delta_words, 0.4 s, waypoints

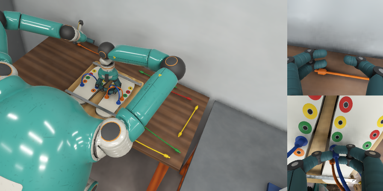R -22 932 782, 10 99 -11, 99 -11 -7, 1, tips 0 -12 129, 12 6 130, -12 6 130. L -185 933 1152, 25 67 70, 94 0 -34, 32, tips 0 25 130, 12 -23 131, -12 -24 131. Base. Camera 1752, 12 76 64, 99 -15 0

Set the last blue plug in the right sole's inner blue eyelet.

R left 1 down 10 tipaway 0 close 1t500506496i500496498m500496498 L down 1 tipaway 0 open 1t500500500i500500500m500500500 B500500500
